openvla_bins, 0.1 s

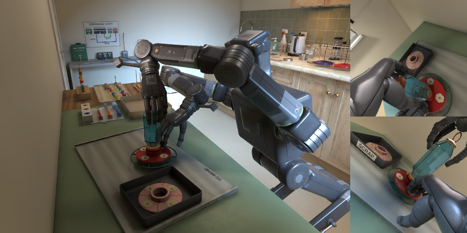R -13 102 931, -22 97 14, -69 -5 -73, 68, tips 15 5 125, 21 88 126, 4 88 125, -12 89 122, -27 88 110. L -83 2 825, 2 93 36, -20 -35 91, 54, tips 14 -11 125, 21 -80 126, 4 -81 126, -13 -78 122, -27 -79 110. Base. Camera 1332, -2 -93 -37

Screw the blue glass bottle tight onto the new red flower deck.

128 128 128 128 128 128 171 128 128 128 128 128 128 128 128 128 128 128 128 128 128 128 128 128 128 128 128 128 104 129 119 126 128 132 128 128 131 128 128 128 128 128 128 128 128 128 128
